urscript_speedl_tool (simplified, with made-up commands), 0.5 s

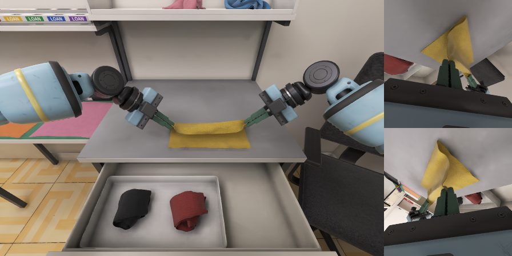R 185 327 394, -67 74 6, 56 56 -61, 2. L -74 333 388, 67 74 10, 51 -56 65, 2. Base. Head 0 42. Camera 522, 0 67 74, 100 0 0

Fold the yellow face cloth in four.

right: speedl(in_tool([0.044, -0.081, -0.031, -0.15, -0.32, -0.02]), a=5)
right: rq_move(248)
left: speedl(in_tool([0.040, 0.084, -0.027, 0.07, -0.20, -0.13]), a=5)
left: rq_move(255)
set_base([0.000, 0.000, 0.000])
set_head([0.00, 0.00])
